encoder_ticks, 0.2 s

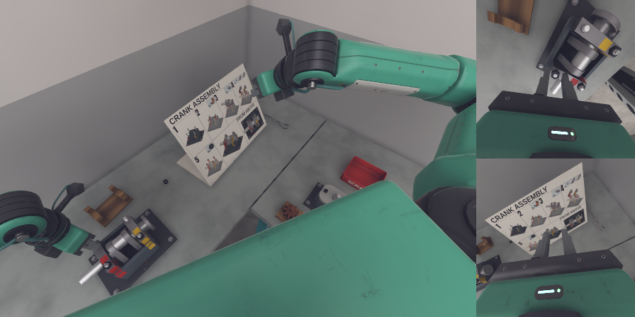R joints 84 69 -75 137 -123 76 61, 535 -260 356, 69 11 -71, 16 -99 0, 25. L joints 82 70 -104 136 -108 77 26, 378 291 135, 0 0 -100, -68 -73 0, 25. Torso joints 781. Base. Head -22 54. Camera 122 -28 682, 54 -22 -81, -37 -93 0
3008,2828,1197,3605,651,2909,2748,25,2978,2840,862,3593,816,2924,2340,25,781,0,0,2048,1798,2662

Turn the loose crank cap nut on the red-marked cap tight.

3008,2828,1197,3604,651,2908,2747,25,2969,2839,873,3593,816,2928,2687,25,781,0,0,2048,1797,2662
